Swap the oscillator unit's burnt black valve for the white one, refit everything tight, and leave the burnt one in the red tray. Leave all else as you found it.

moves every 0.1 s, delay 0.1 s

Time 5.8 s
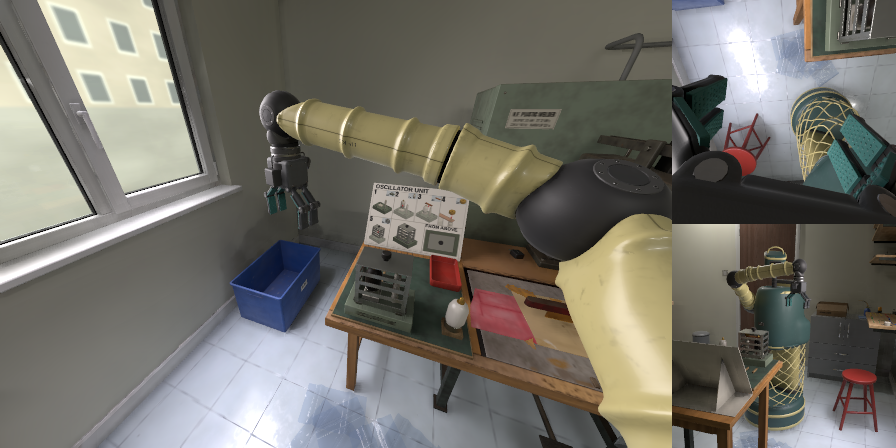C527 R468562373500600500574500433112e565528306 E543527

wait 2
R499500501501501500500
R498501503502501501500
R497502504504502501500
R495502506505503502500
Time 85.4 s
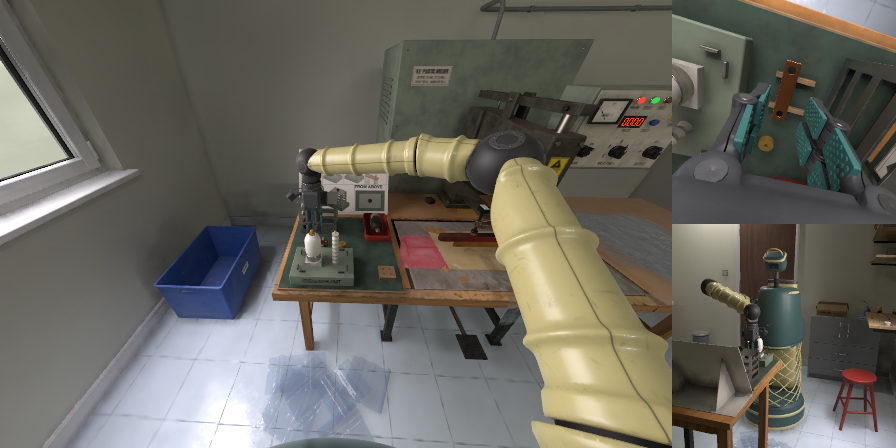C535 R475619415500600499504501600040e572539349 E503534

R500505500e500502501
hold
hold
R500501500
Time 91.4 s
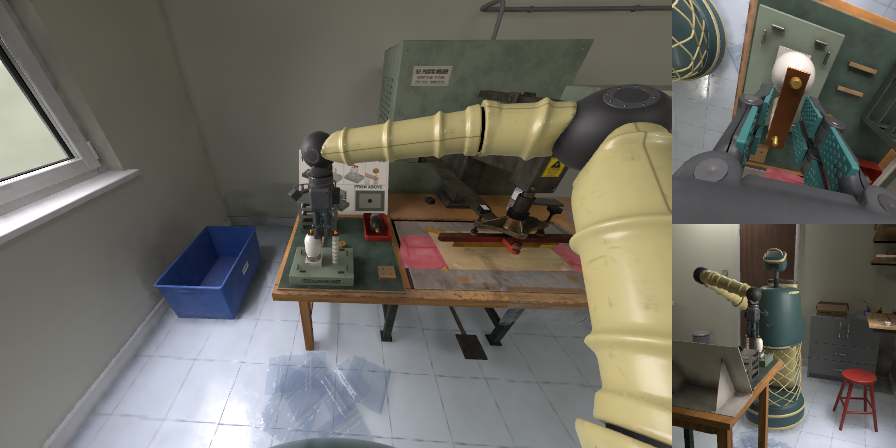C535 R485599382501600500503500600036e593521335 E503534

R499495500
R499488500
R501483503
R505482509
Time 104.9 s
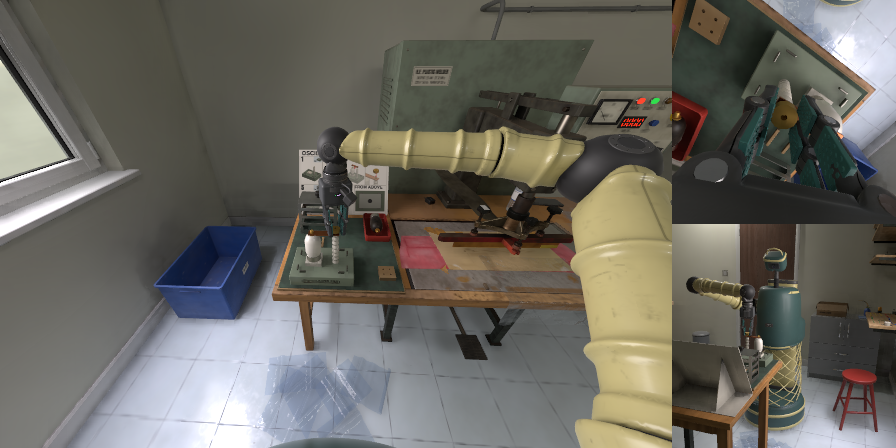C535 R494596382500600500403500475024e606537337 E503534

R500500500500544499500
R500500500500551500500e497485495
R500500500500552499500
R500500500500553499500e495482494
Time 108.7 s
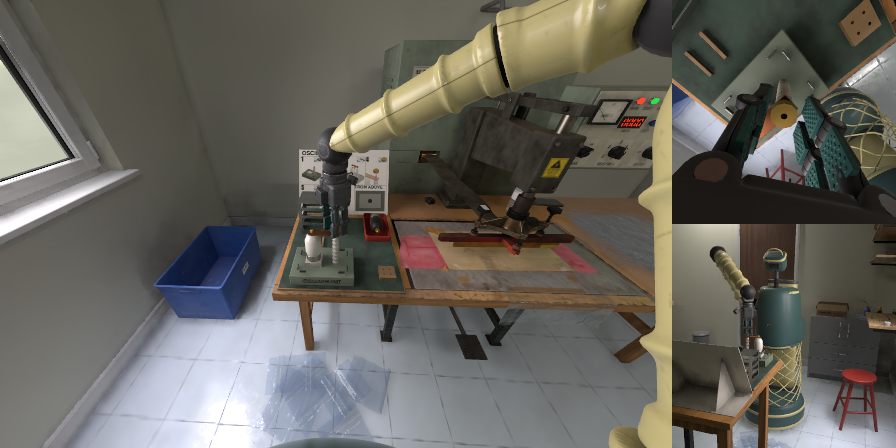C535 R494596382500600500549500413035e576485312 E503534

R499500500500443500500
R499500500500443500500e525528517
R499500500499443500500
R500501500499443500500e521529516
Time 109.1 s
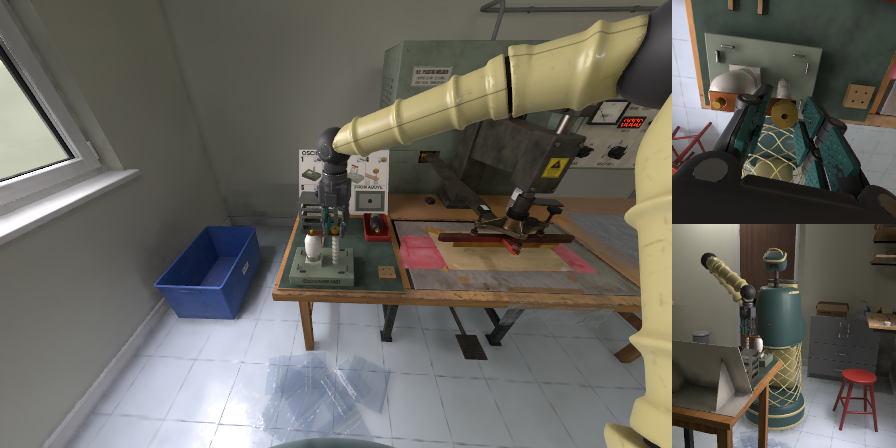C535 R494596382500600500598500480035e588497320 E503534

R499500500500444500500
R500500500500445500500e517526513
R500500500499446500500
R500501500499446500500e513524512
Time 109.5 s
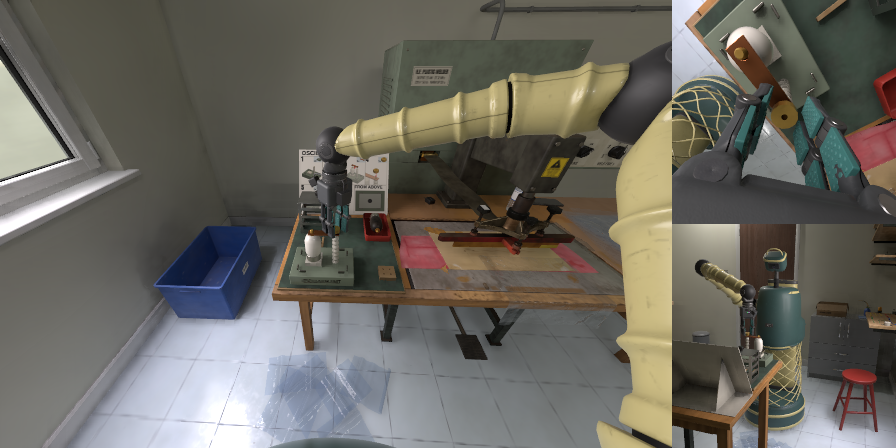C535 R494596382500600500573500568035e596508326 E503534

R499500499500446500500
R500500499500446500500e511523510
R500500500499446500500
R500501501499446500500e508522509
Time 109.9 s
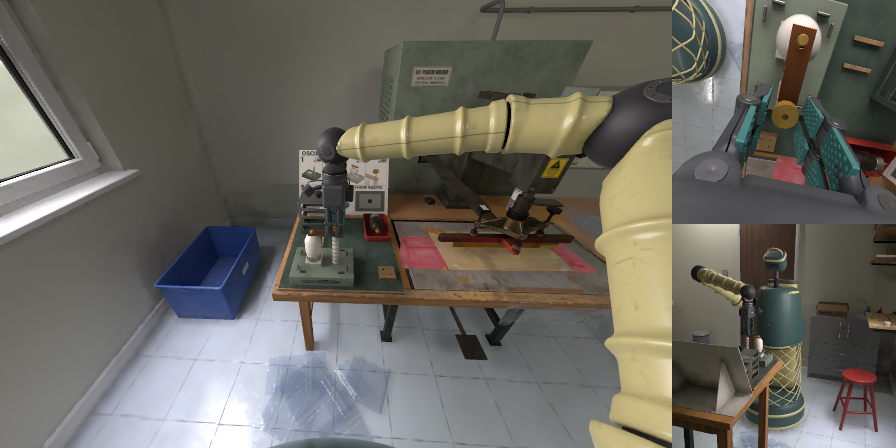C535 R494596382500600500501500600035e600518331 E503534

R499500500500446500500
R500500499500446500500e507521507
R500499499499446500500
R500501500499447500500e505520507
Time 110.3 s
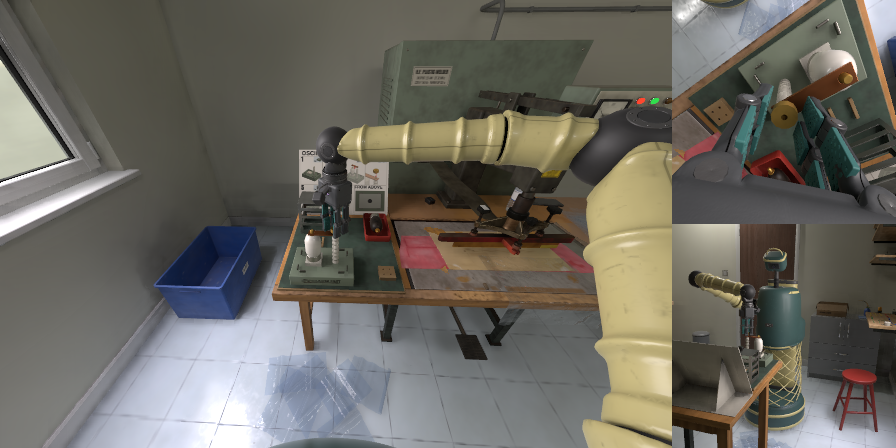C535 R494596382500600500428500569035e603527334 E503534

R499500500500448501500
R499500500500448501500e505518506
R500499500500449500484
R500500500500464500500e501513505
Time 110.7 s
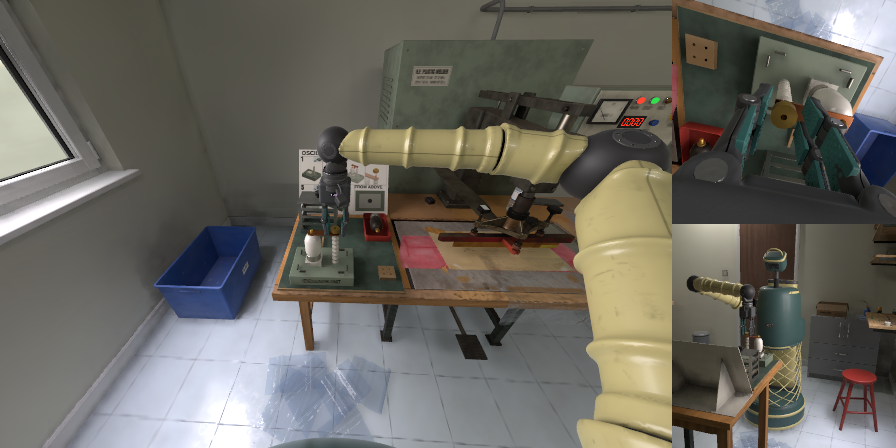C535 R494596382500600500400500507035e605535337 E503534

R500500500500485500500
hold
hold
R500500500500516499492
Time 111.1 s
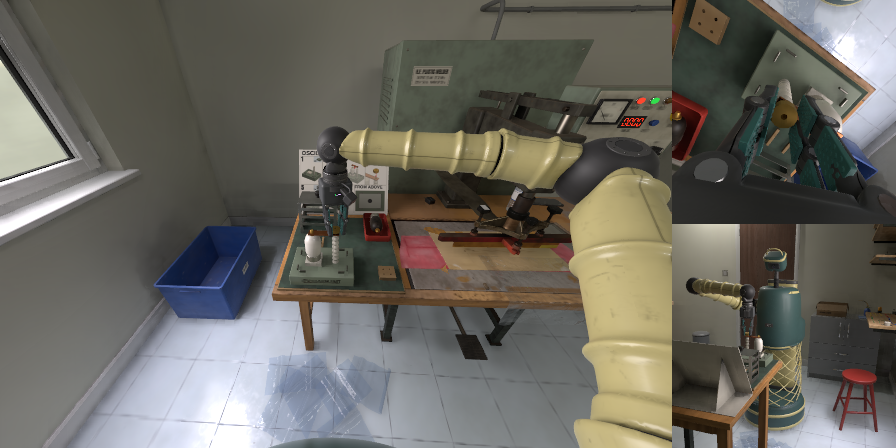C535 R494596382500600500403500475024e606538338 E503534

R500500499500537500500e497488496
R500500499500549500500
R500501499500552499500e496483495
R500501499500553499500
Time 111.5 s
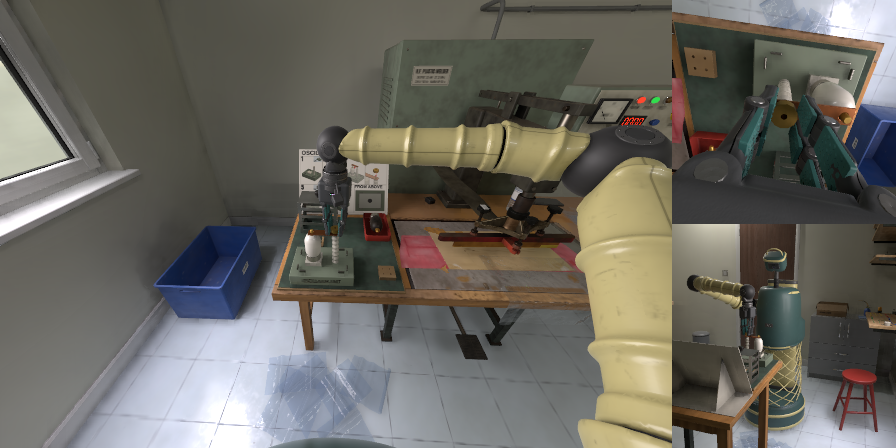C535 R494596382500600500402500520024e605533336 E503534

R500501500500553500500e495483494
R500501499500554499500e494483494
R500501500500554499500
R500501499500554499500e493480492
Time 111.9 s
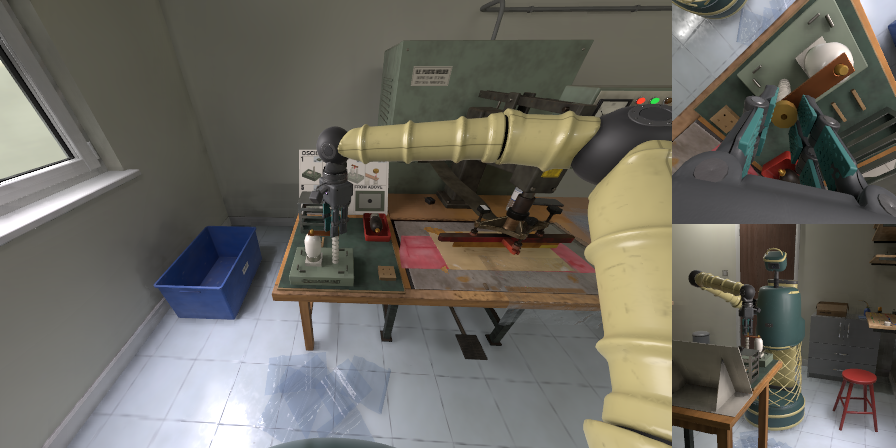C535 R494596382500600500455500589024e603526333 E503534

R500501499500554499500
R500501500500554500500e491480492
R500501500500555499500e491480492
R500501500500555499500
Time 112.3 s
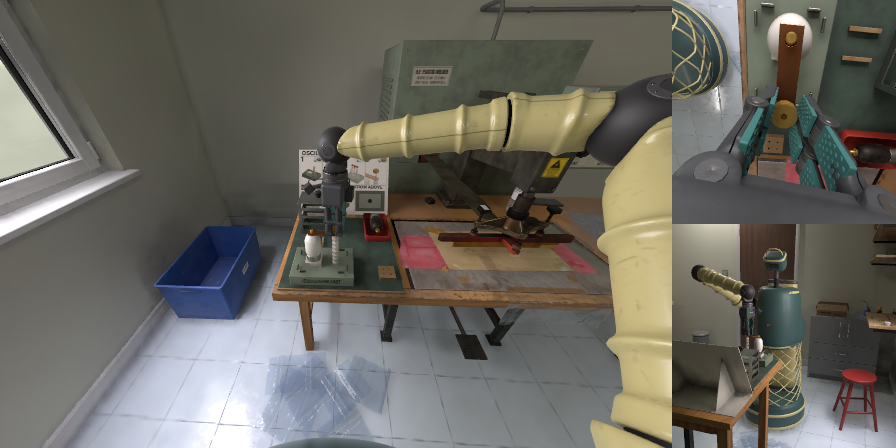C535 R494596382500600500534500594024e600517330 E503534

R500501500500554499500e487476489
R500501500500554499500
R500501500500555499500e484475488
R500501500500556499500e483476488
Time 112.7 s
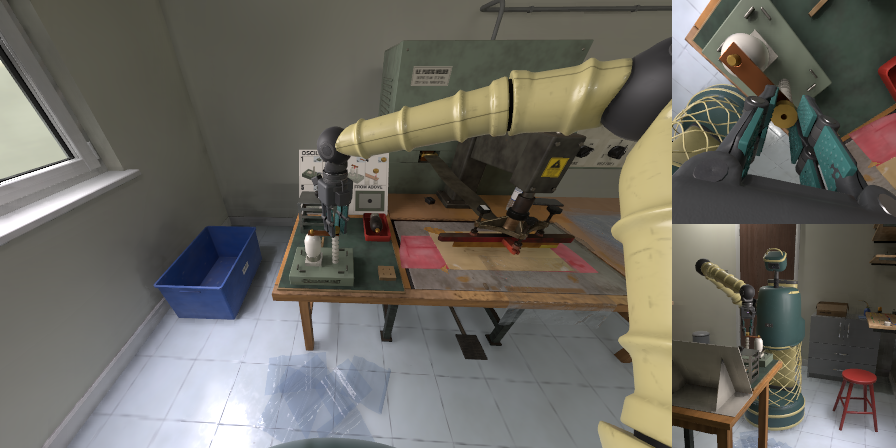C535 R494596382499600500592501540024e595507325 E503534

R500501500500557499500
R500501499500557499500e476473485
R500501499500557499500e475474485
R500501500500557499500e471473484
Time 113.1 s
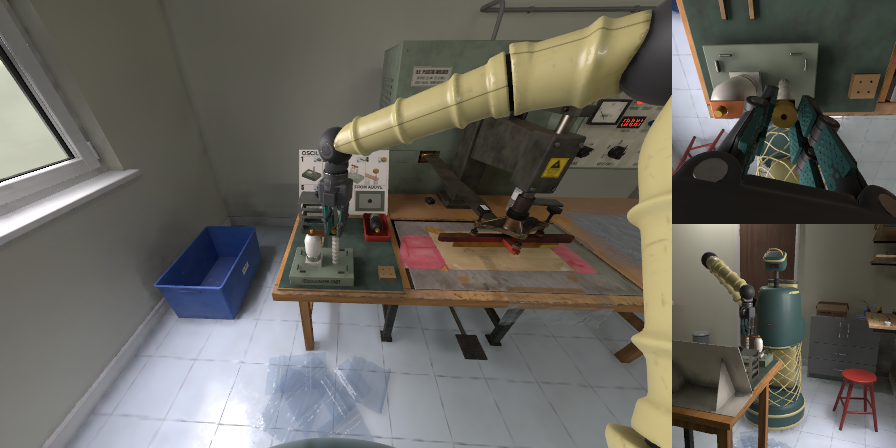C535 R494596382499600500590501457024e587496319 E503534

R500501499500557498500e468473483
R500501499500555498500
R500501500500537499500
R500501500500515499500
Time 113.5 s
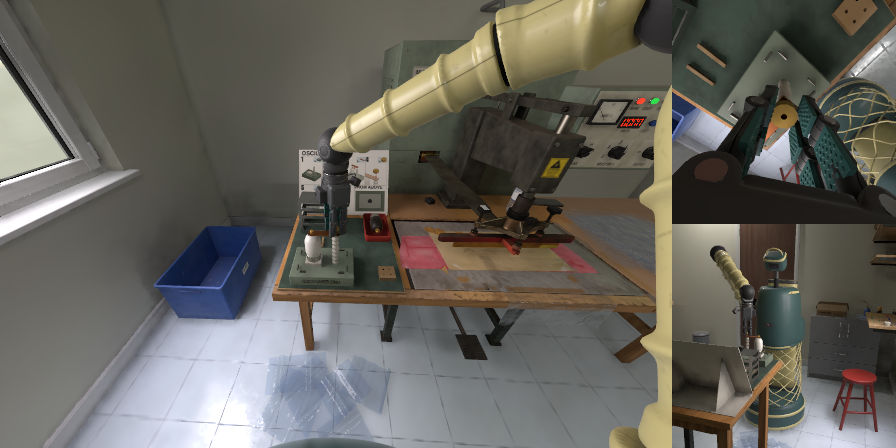C535 R494597382499600500537500407024e575485311 E503534

hold
hold
R500500500500500500500
hold
hold
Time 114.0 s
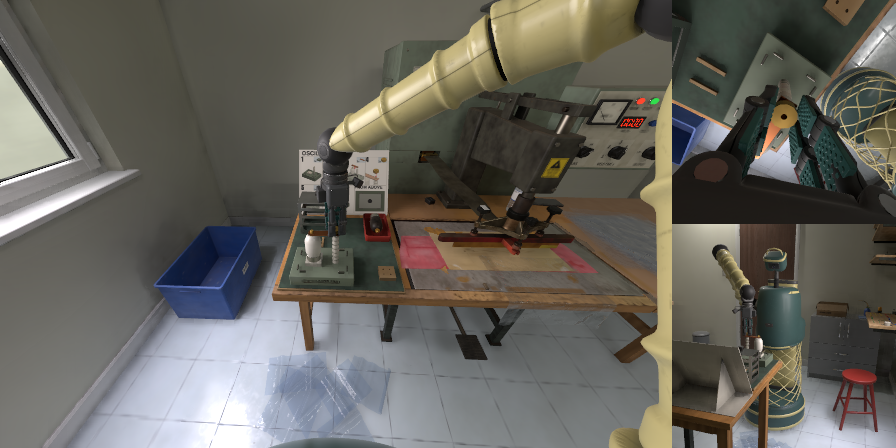C535 R494597382499600500524500403024e572483310 E503534

hold
R500500500500500500500
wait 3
R500500500500500500515
R500500500500500500510
hold
hold
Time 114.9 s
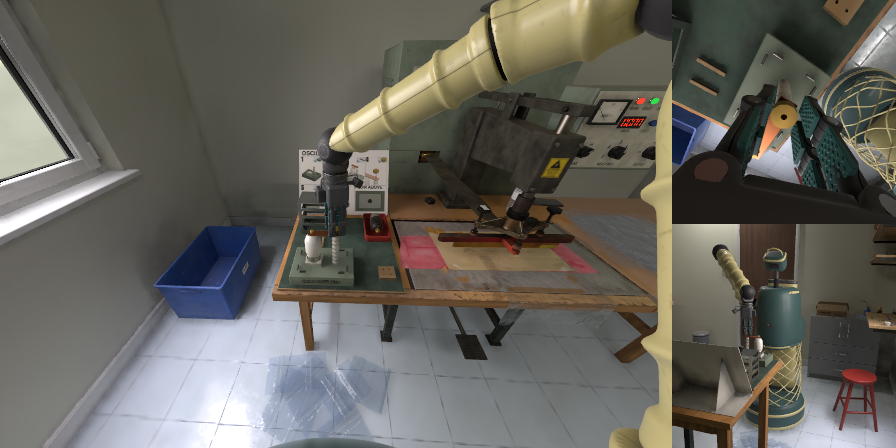C535 R494597382499600500524500403035e571483310 E503534

R500500500500497500500
R500500500500478500500
R499501499500458500500e524519515
R500501499500447500500e530526519
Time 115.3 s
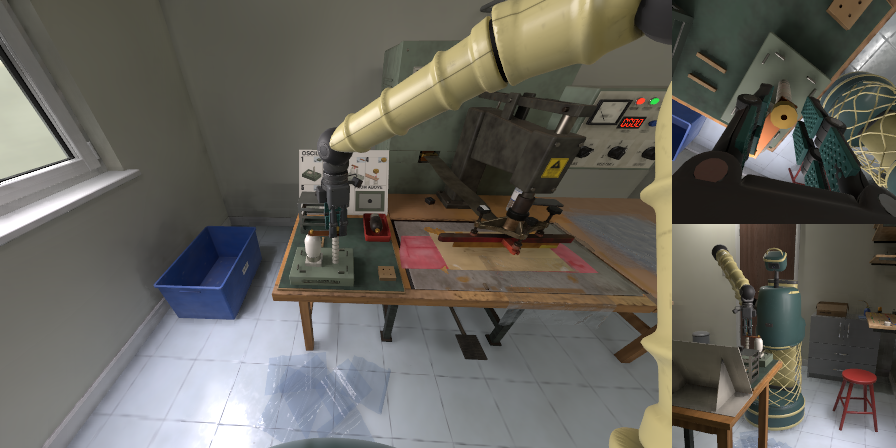C535 R494597382499600500537500407034e574484311 E503534

R500501500500444500500e530528519
R500500500500443500500
R499500500499443500500e524528517
R499500500499443500500e522529517
